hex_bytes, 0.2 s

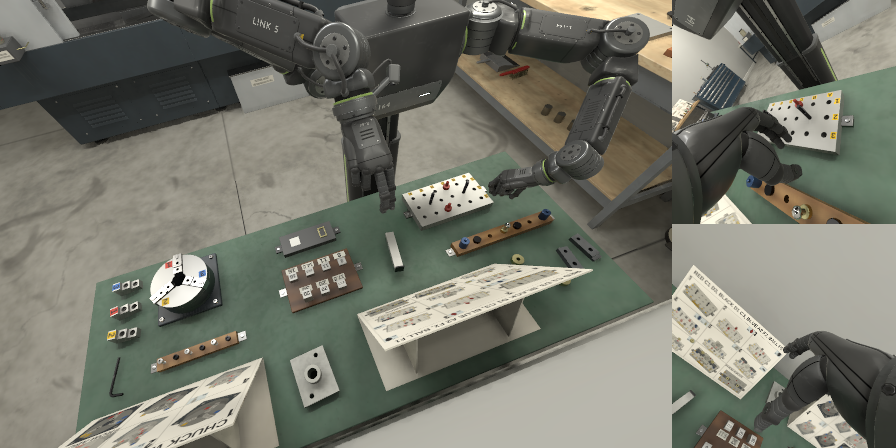R 34 388 340, 0 100 0, 32 0 -95, 81, tips 13 -11 103, 20 89 104, 5 90 105, -8 33 56, -18 32 51. L 421 697 549, -1 100 1, 90 1 -44, 31, tips 13 -17 105, 20 -61 106, 5 -61 105, -9 -34 55, -18 -33 48. Base. Camera 815, -7 83 56, 100 8 0

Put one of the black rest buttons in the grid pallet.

80080080080080080000080080080080080080080080080080080080080080080077B9CE8D78008008009BE800800800800800800800800800800800800800800800800800800
